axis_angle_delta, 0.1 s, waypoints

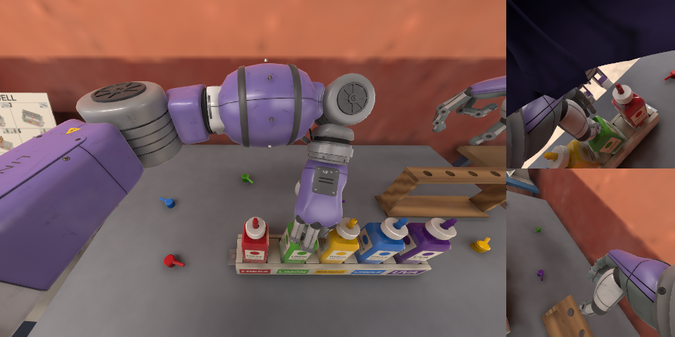R 489 -441 288, 0 0 -100, 87 49 0, 46, tips 15 16 124, 24 77 125, 6 77 125, -10 40 66. L 325 -88 184, -1 0 -100, 97 -25 -1, 22, tips 21 -32 123, 24 -68 125, 6 -69 125, -10 -41 61. Base. Head 0 45. Camera 176 1 490, 71 0 -71, 0 -100 0

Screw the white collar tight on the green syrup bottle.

right position: 0.0 -0.1 -0.1; rotation: 0.08 0.11 -0.99 0.3; gripper: 4.6; thumb: 0.0 0.0 0.0; index: 0.0 0.0 0.0; ring: 0.0 0.0 0.0
left position: 0.1 -0.2 -0.1; rotation: 0.02 -0.52 0.86 0.5; gripper: 4.8; thumb: -0.7 1.7 0.1; index: -0.1 -1.0 0.0; middle: 0.0 -1.0 0.0; ring: 0.0 0.0 0.3
base: 0.0 0.0 0.0
head: -0.4 -0.1
